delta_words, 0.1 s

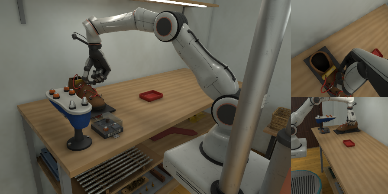R -282 344 985, -29 85 -44, 41 53 75, 0, tips 25 53 155, 26 75 157, 9 62 95, -14 59 86, -30 57 78. Base. Camera 445, 2 37 93, 100 -4 0

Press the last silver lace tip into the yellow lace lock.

R right 1 down 1 near 2 tipnear 1 ccw 1t500504498i500497499m500500500r500501499l500501499 B500500500
